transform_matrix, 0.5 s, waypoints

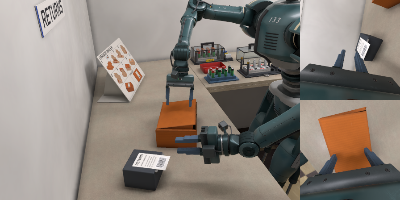R 500 40 138, 12 18 -98, 96 -26 7, 85. L 562 365 148, 92 -37 -12, -11 4 -99, 30. Base. Camera 699 1131 681, -6 -90 -43, -99 11 -8
right matrix: 0.235 0.964 0.124 0.500 0.949 -0.255 0.185 0.040 0.210 0.074 -0.975 0.138; gripper: 0.085
left matrix: -0.375 -0.114 0.920 0.562 -0.927 0.044 -0.372 0.365 0.002 -0.993 -0.122 0.148; gripper: 0.030
base: 0.000 0.000 0.000

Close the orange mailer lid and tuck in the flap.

right matrix: 0.238 0.963 0.125 0.499 0.948 -0.259 0.185 0.044 0.210 0.074 -0.975 0.110
left matrix: -0.375 -0.114 0.920 0.562 -0.927 0.044 -0.373 0.365 0.002 -0.992 -0.123 0.148
base: 0.000 0.000 0.001
